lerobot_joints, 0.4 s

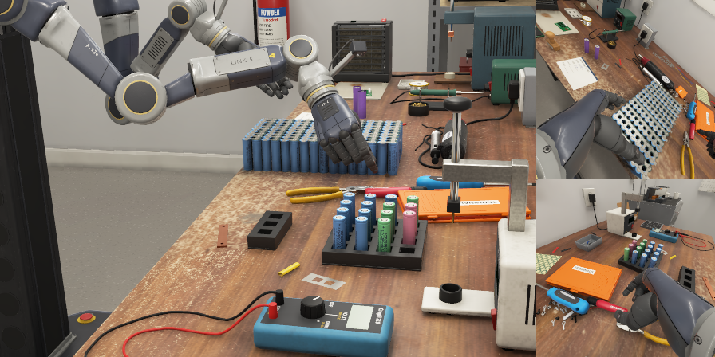R joints -7 53 -22 46 -26 -77 114, 723 -157 68, 52 10 -85, 20 -98 0, 18, tips 15 24 124, 15 69 125, 6 43 74, -10 40 67, -21 39 60. L joints -20 8 -1 127 -15 -89 97, 472 101 155, 55 -59 -59, -50 -80 33, 96, tips 15 12 123, 21 -106 124, 4 -106 125, -13 -107 122, -28 -104 102. Torso joints 518. Camera 890 -1488 495, -25 91 -32, 97 25 -4
{"right_j1.pos": -7.1, "right_j2.pos": 53.1, "right_j3.pos": -21.6, "right_j4.pos": 46.0, "right_j5.pos": -26.3, "right_j6.pos": -77.4, "right_j7.pos": 114.4, "right_grip.pos": 18, "right_thumb_x.pos": 15.1, "right_thumb_y.pos": 23.7, "right_thumb_z.pos": 124.4, "right_index_x.pos": 15.3, "right_index_y.pos": 69.5, "right_index_z.pos": 125.4, "right_middle_x.pos": 6.2, "right_middle_y.pos": 43.3, "right_middle_z.pos": 74.3, "right_ring_x.pos": -9.8, "right_ring_y.pos": 39.9, "right_ring_z.pos": 66.5, "right_little_x.pos": -21.4, "right_little_y.pos": 39.0, "right_little_z.pos": 59.9, "left_j1.pos": -19.5, "left_j2.pos": 8.2, "left_j3.pos": -0.6, "left_j4.pos": 126.6, "left_j5.pos": -15.2, "left_j6.pos": -88.6, "left_j7.pos": 97.5, "left_grip.pos": 100, "left_thumb_x.pos": 15.0, "left_thumb_y.pos": 12.0, "left_thumb_z.pos": 123.1, "left_index_x.pos": 21.1, "left_index_y.pos": -105.6, "left_index_z.pos": 124.2, "left_middle_x.pos": 4.0, "left_middle_y.pos": -106.2, "left_middle_z.pos": 125.3, "left_ring_x.pos": -12.6, "left_ring_y.pos": -106.9, "left_ring_z.pos": 121.5, "left_little_x.pos": -28.2, "left_little_y.pos": -104.4, "left_little_z.pos": 102.2, "t1.pos": 517.9}

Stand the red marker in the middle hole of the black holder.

{"right_j1.pos": -7.8, "right_j2.pos": 53.8, "right_j3.pos": -21.7, "right_j4.pos": 40.8, "right_j5.pos": -26.8, "right_j6.pos": -73.8, "right_j7.pos": 116.8, "right_grip.pos": 19, "right_thumb_x.pos": 15.1, "right_thumb_y.pos": 23.5, "right_thumb_z.pos": 124.4, "right_index_x.pos": 15.1, "right_index_y.pos": 69.8, "right_index_z.pos": 125.4, "right_middle_x.pos": 6.9, "right_middle_y.pos": 43.3, "right_middle_z.pos": 74.5, "right_ring_x.pos": -9.9, "right_ring_y.pos": 40.0, "right_ring_z.pos": 66.6, "right_little_x.pos": -21.3, "right_little_y.pos": 39.0, "right_little_z.pos": 60.0, "left_j1.pos": -19.5, "left_j2.pos": 8.1, "left_j3.pos": -0.5, "left_j4.pos": 126.5, "left_j5.pos": -15.2, "left_j6.pos": -88.4, "left_j7.pos": 97.5, "left_grip.pos": 100, "left_thumb_x.pos": 15.0, "left_thumb_y.pos": 12.0, "left_thumb_z.pos": 123.1, "left_index_x.pos": 21.1, "left_index_y.pos": -105.6, "left_index_z.pos": 124.2, "left_middle_x.pos": 4.0, "left_middle_y.pos": -106.2, "left_middle_z.pos": 125.3, "left_ring_x.pos": -12.6, "left_ring_y.pos": -106.9, "left_ring_z.pos": 121.5, "left_little_x.pos": -28.2, "left_little_y.pos": -104.3, "left_little_z.pos": 102.2, "t1.pos": 517.9}
